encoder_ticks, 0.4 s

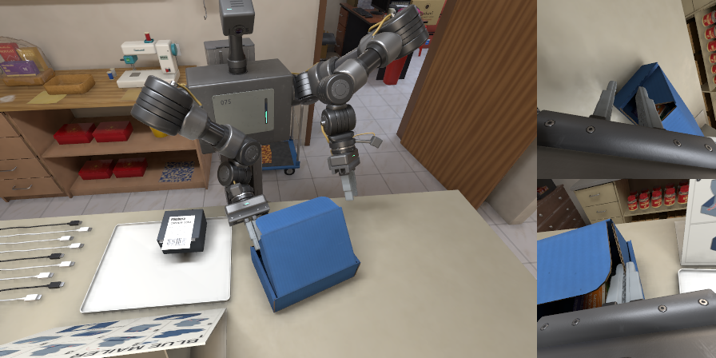R joints 119 -2 -128 122 -75 -53 36, 596 -69 964, 90 10 -41, 10 -99 -2, 2. L joints 136 25 -124 128 -65 -8 52, 538 215 1011, 57 6 -82, 59 -72 35, 30. Torso joints 630. Base. Camera 969 -144 1544, -71 19 -68, 27 96 -1
3397,2030,596,3438,1191,1440,2462,2,3590,2331,642,3500,1314,1952,2636,30,630,0,0,2048

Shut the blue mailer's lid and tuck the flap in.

3395,2034,601,3435,1201,1449,2445,3,3533,2359,722,3218,1337,2338,2811,99,630,0,0,2048
